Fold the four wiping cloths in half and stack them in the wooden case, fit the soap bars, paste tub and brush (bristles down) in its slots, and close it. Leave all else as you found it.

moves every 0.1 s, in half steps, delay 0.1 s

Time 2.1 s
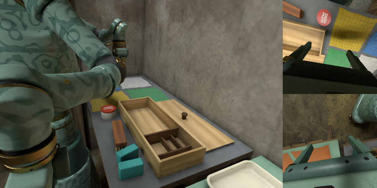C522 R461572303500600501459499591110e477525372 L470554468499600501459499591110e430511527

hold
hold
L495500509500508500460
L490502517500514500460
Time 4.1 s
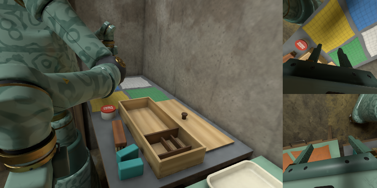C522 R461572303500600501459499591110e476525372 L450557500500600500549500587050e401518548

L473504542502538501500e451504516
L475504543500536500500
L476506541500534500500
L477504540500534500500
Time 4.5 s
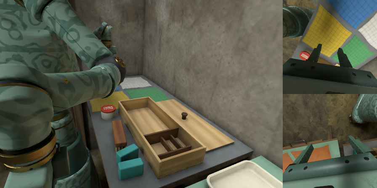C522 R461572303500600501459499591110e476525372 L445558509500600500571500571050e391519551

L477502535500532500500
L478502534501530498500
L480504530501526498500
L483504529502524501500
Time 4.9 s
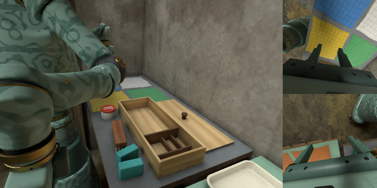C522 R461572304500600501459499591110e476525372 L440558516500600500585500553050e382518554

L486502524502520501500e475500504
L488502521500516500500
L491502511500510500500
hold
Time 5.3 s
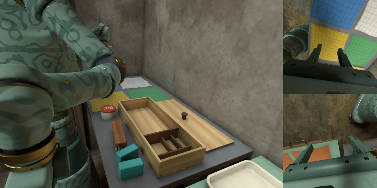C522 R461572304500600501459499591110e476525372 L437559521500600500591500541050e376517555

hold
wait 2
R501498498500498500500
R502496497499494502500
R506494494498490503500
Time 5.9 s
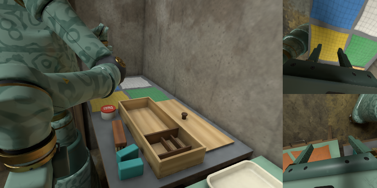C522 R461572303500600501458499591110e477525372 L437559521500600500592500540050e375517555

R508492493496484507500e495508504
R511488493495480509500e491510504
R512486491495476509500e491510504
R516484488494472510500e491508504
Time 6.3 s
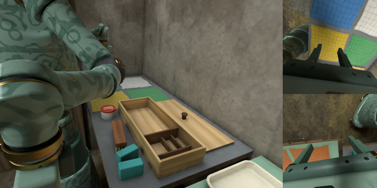C522 R462570302496600498449499586110e476526373 L437559521500600500592500540050e375517555

R520482489495466513500e490510506
R524480491494462515500e487510506
R528480491494458518500e486512508
R530478492492454521500e486514508
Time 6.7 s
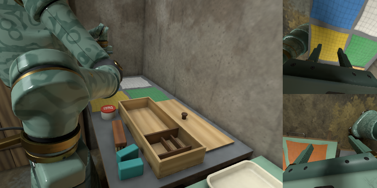C522 R467567300488599492430497571110e474528374 L437559521500600500592500540050e375517555

R534478497493450524500e485516510
R538478502494446526500e482518511
R543480506495444529500e478518510
R547482511495440532500e477518512
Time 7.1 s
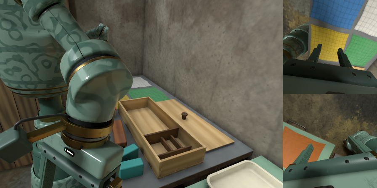C522 R474562299476595481411486543110e471531376 L437559521500600500592500540050e375517555

R548484517496438535500e476518514
R552486526497434537500e473520514
R553490536496432542500e469522517
R553496545496430546500e467522518
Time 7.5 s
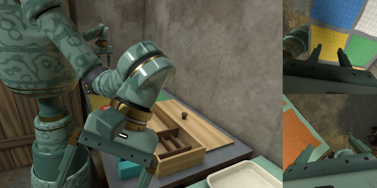C522 R484559303465587464407463501110e466535379 L437559521500600500592500540050e375517555

R552500554497430549500e464520518
R552506562497428554500e461520519
R548510569494430554500e458522517
R544512576492430558500e454522512
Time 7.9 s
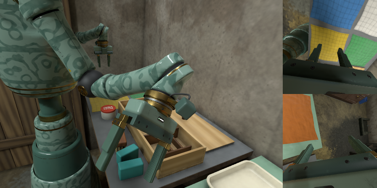C522 R495558314461572442437433460110e458539383 L437559521500600500592500540050e375517555

R537508572487430555500e450522503
R530502559480432551500e444522486
R524496542473436542500e437520461
R520486525465436533500e431516432
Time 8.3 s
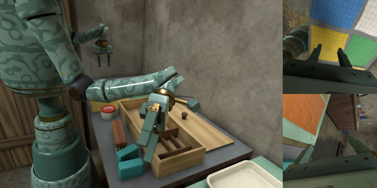C522 R503560329473550418493414450110e448544383 L437559521500600500592500540050e375517555

R516482516461432523500e421508401
R509488517461428519500e416494377
R496502527467422520500e416474366
R478524550474418524500e420456363
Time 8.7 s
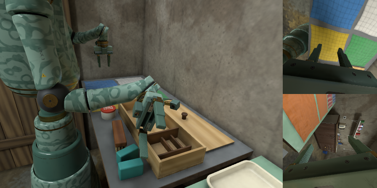C522 R507557334510523403529406481110e432546365 L437559521500600500592500540050e375517555

R462546577482410531500e434440371
R458560616491402536500e454438392
R477552663500396528500e483454430
R514526703511398509500e512484475
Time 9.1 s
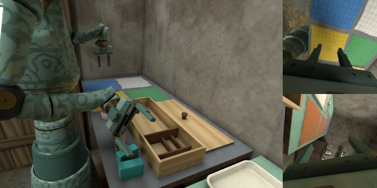C522 R500566350564518425548415521110e418535340 L437559521500600500592500540050e375517555

R545492725521406491500e533508510
R556462738525412480500e546522532
R546438742528414475500e555526541
R528420746529414473500e561524547
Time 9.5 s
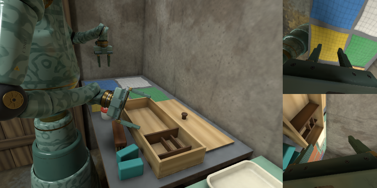C522 R506566395597520483525411539110e422536341 L437559521500600500592500540050e375517555

R502408742527412474500e564520549
R476400736524410475500e567514553
R446400721520410474500e569510552
R419404703517410475500e571504553
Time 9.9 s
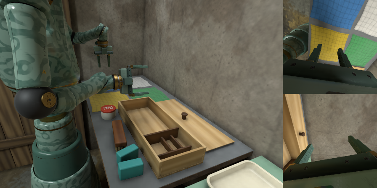C522 R506549445590499544487404525110e434541352 L437559521500600500592500540050e375517555

R395412684511410477500e571500553
R378422658504410477500e570494555
R364434634498412476500e571488553
R357452606492416474500e569482552
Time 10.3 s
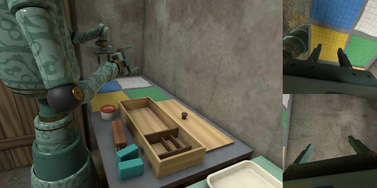C522 R485531484545482587461408501110e447542364 L437559521500600500592500540050e375517555

R353470581486418473500e567478553
R358488556479422472500e565474552
R367504534476426470500e562470552
R378520515471430467500e559466550
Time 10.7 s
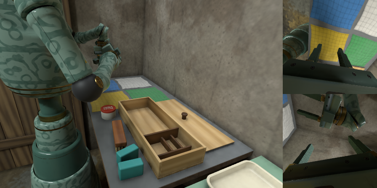C522 R454525502487488598448416483110e460538375 L437559521500600500592500540050e375517555

R396534495467436465500e555464548
R416546481464442463500e553462547
R436554470463448460500e550458545
R458556464464454458500e546456545 L500498500
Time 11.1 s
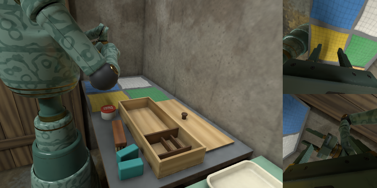C522 R431533503446517582438426474110e470532385 L437559521500600500592500540050e375517555

R479558457462458457500e542456543
R497558454463464456500e539456541
R514554452465470457500e536454537
R529548454466474455500e533454535
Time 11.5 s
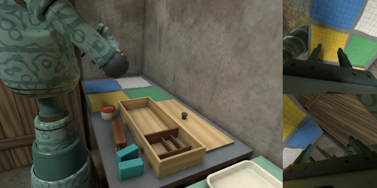C522 R425546494436554555425440471110e478524394 L437559521500600500592500540050e375517555

R538544455468476456500e527456534
R546536460472480456500e524458530
R552528463474482457500e521460528
R555522465477486461500e517462526
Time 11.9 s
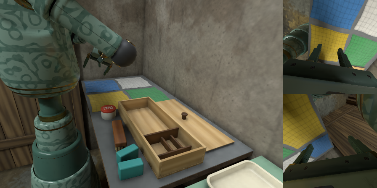C522 R432556485450582530414460468110e484515400 L437559521500600500592500540050e375517555

R558516469478488462500e516464523
R557510473482490464500e514468520
R554504478484490468500e512472519
R550500483487492471500e509474517
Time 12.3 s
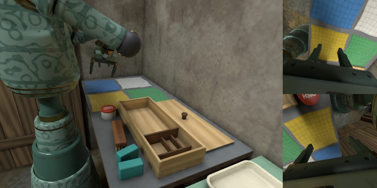C522 R444560479473595513409479465110e487508404 L437559521500600500592500540050e375517555

R544498484487494474500e508476514
R538496487490496478500e505480512
R531496490492496482500
R526496492495496485500
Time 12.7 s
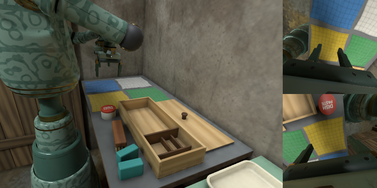C522 R454560475492600503408493462110e489503407 L437559521500600500592500540050e375517555

R519498495494498490500
R511498497497500494500
R504498498
R501498498
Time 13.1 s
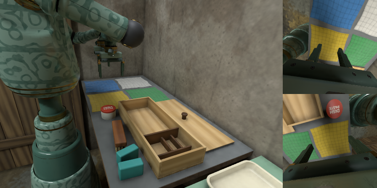C522 R458559474500600500408499460110e489500408 L437559521500600500592500540050e375517555

hold
hold
L500502500
R500508500e505500503 L500508500e504490514
R500522500e510502506 L498520499e508488526
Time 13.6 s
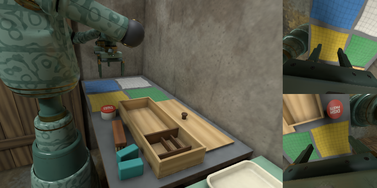C522 R458559474500600500408500460110e490500408 L437559521500600500592500540050e375517555

R500536500e513510510 L498534499e511498529
R500546500e513518510 L500546500e509512524
R498554499e511528509 L500556500e508520518
R498552499e509530508 L500554500e506526513
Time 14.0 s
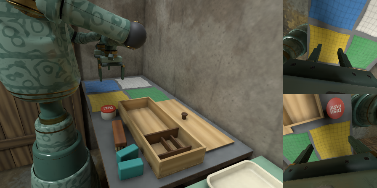C522 R458566474500600500408500460110e492502410 L437566521500600500592500540050e377517560

R498542499e509528508 L500542500e507526511
R500538500e509528508 L498538499499500502500e507528511
R500542500e511530509 L498540499e507530511
R499542502e511530509 L500542500e506532510
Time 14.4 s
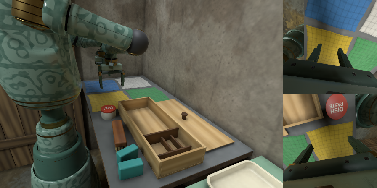C522 R458577474500600500408500460110e494509412 L437577521500600500591500540050e379523563

R499540502e511530509 L500542500e506532510
R498540499e511530509 L500540500e506532510
R498540499e511530509 L498540499e506532510
R500540500e511528509 L498540499e507532508
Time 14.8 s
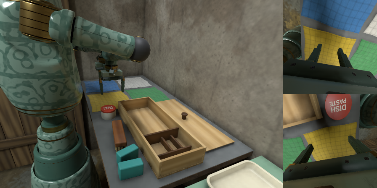C522 R458586474500600500408500460110e496515414 L437586521499600500592501540050e380530565

R500538500e511526509 L500538500e507532508
R500536500e513522510 L500536500e508530509
R500532500e514518513 L500532500e509528512
R500522500e514508513 L498522499501500498500e509520512
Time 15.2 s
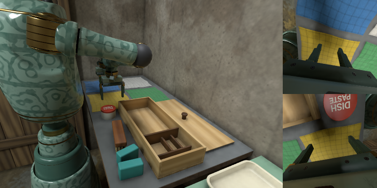C522 R458594474500600500408500460110e498521416 L437594521499600500592501540050e382536567

Re508494509 Le507506508
hold
R498498499
hold
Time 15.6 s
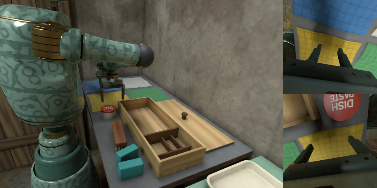C522 R458596474500600500408500460110e500521418 L437596521500600500592500540050e383538569

hold
R500504500500500500460 L500506500
R501508498500500500460 L501508498
R501512498500500500460 L501512498
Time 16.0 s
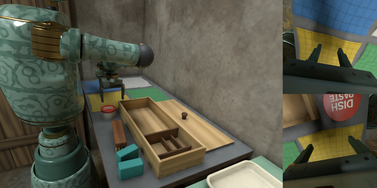C522 R458597474500600500408500460105e500521418 L437597521500600500592500540050e383539568

R503514499502500501476 L502514501
R500516500 L502516501
R500518500 L502518501
R501518498 L503518499
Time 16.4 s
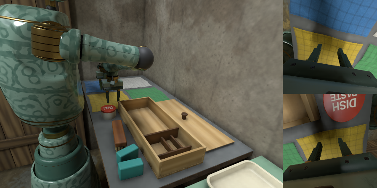C522 R458600474499600500408500460050e500524417 L438600521500600500592500540050e383540568

R501518498 L501518498
R503520499 L501518498
R503518499 L502518501
R501516498 L502516501
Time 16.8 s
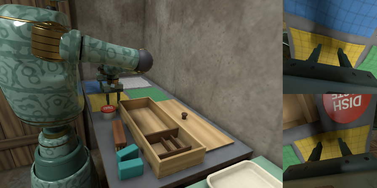C522 R459604474499600500408500460050e499526417 L438604521500600500592500540050e383542567

R501514498500498500500 L502514501
R500512500 L500512500
R500510500 L501510498
R500506500
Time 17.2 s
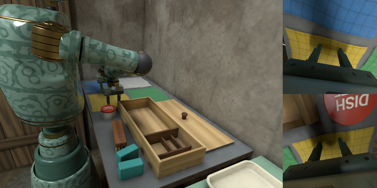C522 R459607474499600500409500459050e499529417 L438607522500600500592500540050e382543566

hold
hold
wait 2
R500502500 L500502500
R500504500 L500506500
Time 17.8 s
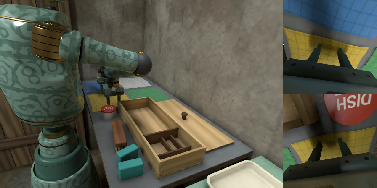C522 R459608474499600500409500459050e498529417 L439608521500600500592500540050e383544566

R498506499 L500508500
R498508499 L500506500
hold
hold
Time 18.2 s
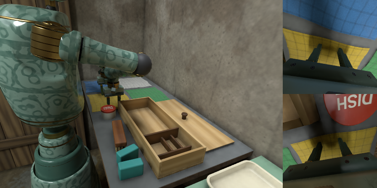C522 R459608474500600500409500459050e498530417 L439609521500600500592500540050e383544566

hold
R498506499 L498502499
R498504499 L500504500
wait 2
R498504499500500500497 L500502500500500500497
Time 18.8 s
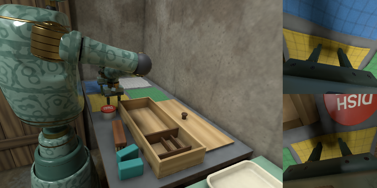C522 R459608474500600500409500459050e498529417 L439609521500600500592500540050e383545566

hold
R498504499500500500497 L500502500498500499497
hold
R500504500500500500497 L500502500500500500497
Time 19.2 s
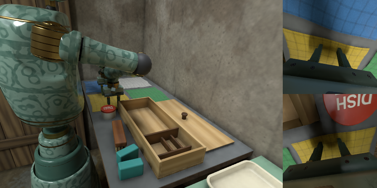C522 R459608474500600500409500459045e498529417 L439609521500600500592500540045e382545566

hold
R500504500500500500497 L500502500500500500497
hold
R500504500500500500497 L500502500500500500497
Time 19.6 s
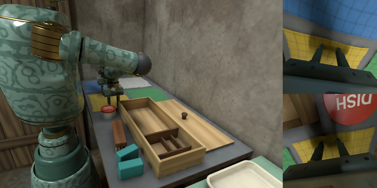C522 R459608474500600500409500459040e498529417 L439609521500600500592500540039e383545566

hold
R501504498502500501497 L500502500500500500497
hold
R500504500500500500497 L500502500500500500497
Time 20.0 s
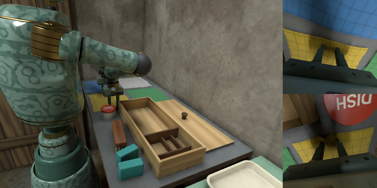C522 R459608474500600500409500459035e498530417 L439609521500600500592500540034e383545566

hold
R500504500500500500497 L499502502500500500497
hold
R501504498500500500497 L500502500500500500497
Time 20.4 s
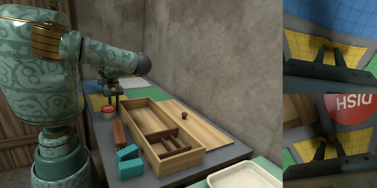C522 R459608474500600500409500459030e498530417 L439609521500600500592500540028e383545566

hold
R501504498500500500497 L498502499500500500497
hold
R498504499500500500497 L500502500500500500497
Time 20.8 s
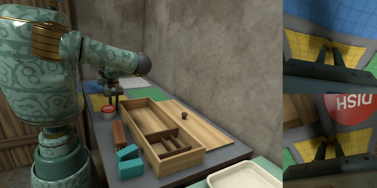C522 R459608474500600500409500459025e498530417 L439609521500600500592500540023e383545566

hold
R500504500500500500497 L500502500500500500497
hold
R501504498500500500497 L497502501500500500497
